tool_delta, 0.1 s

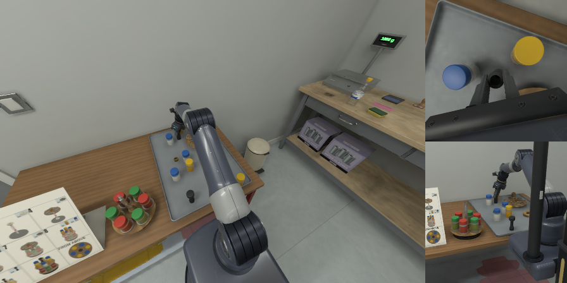R -236 645 719, -31 94 15, 43 0 90, 26. Base. Camera 708, 0 71 70, 100 0 0

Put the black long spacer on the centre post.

R502500494500500500494
